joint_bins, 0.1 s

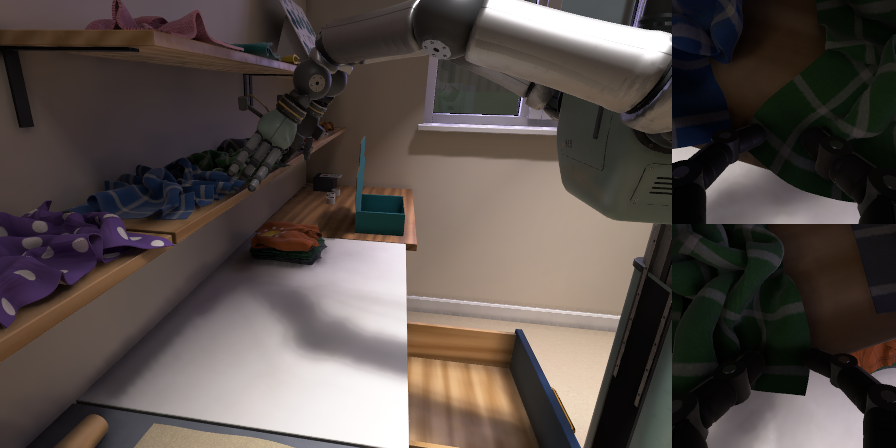R joints 118 20 -121 77 -61 -2 -109, 765 -180 1100, 56 -10 -82, -23 -97 -4, 26, tips 0 -23 145, 23 103 129, 0 21 146, -23 99 132. L joints 110 -5 -113 51 -71 -3 -109, 776 18 1098, 57 15 -81, 25 -97 0, 25, tips 0 22 145, 23 -103 129, 0 -21 147, -23 -101 131. Torso joints 744. Base. Camera 445 797 1268, 16 -93 -32, -98 -18 2

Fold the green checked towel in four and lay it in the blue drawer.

128 127 127 128 127 126 128 54 128 128 128 128 128 128 128 128 128 128 128 128 128 128 128 128 128 128 128 51 128 128 128 128 128 128 128 128 128 128 128 128 128 128 128 128
